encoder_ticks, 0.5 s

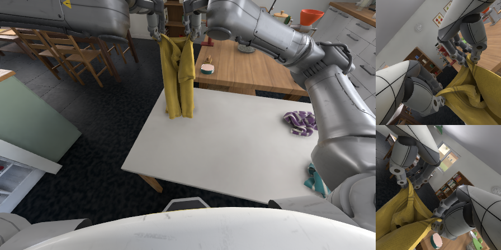R joints 78 46 -44 125 45 -95 59, 641 -63 1247, 37 -1 -93, 87 35 35, 0, tips 18 46 133, 26 60 136, 7 60 136, -11 54 131. L joints 106 60 -82 126 53 -69 79, 641 53 1248, 37 0 -93, -87 35 -35, 0, tips 18 -47 132, 24 -61 135, 6 -59 135, -11 -57 131. Torso joints 722. Base. Camera 132 -3 1412, 60 -5 -80, -9 -100 0
2932,2571,1546,3474,2565,966,2716,0,18,46,133,26,60,136,7,60,136,-11,54,131,3255,2734,1114,3484,2649,1260,2948,0,18,-47,132,24,-61,135,6,-59,135,-11,-57,131,722,0,0,2048

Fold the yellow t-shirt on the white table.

2932,2571,1546,3474,2565,965,2717,0,19,63,126,23,48,131,6,54,133,-11,54,131,3255,2735,1114,3485,2648,1259,2949,0,19,-60,126,23,-50,131,6,-56,132,-11,-57,131,722,11,24,2031
